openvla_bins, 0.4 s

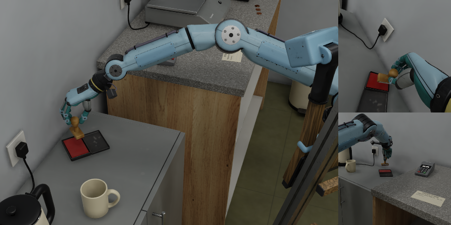R -317 26 1541, -21 81 55, -94 -1 -34, 24, tips 15 29 124, 21 69 125, 4 67 125, -12 62 122, -27 64 109. Camera 1103, 1 -79 -61

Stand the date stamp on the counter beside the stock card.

135 124 128 128 128 128 24 128 128 128 128 128 128 128 128 128 128 128 128 128 128 128
